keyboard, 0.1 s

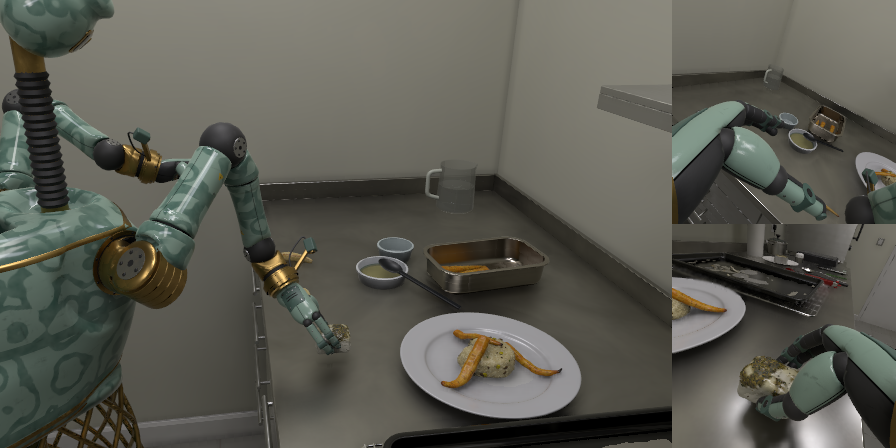R 0 565 855, 57 82 6, 19 -6 -98, 36, tips 12 13 104, 18 62 105, 3 63 105. L -221 360 1042, 81 45 -39, -42 -2 -90, 81, tips 13 10 103, 18 -89 104, 3 -89 105. Camera 609, 1 38 93, 100 -2 0

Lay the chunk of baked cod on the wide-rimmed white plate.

R> d3 r11 s1 x15
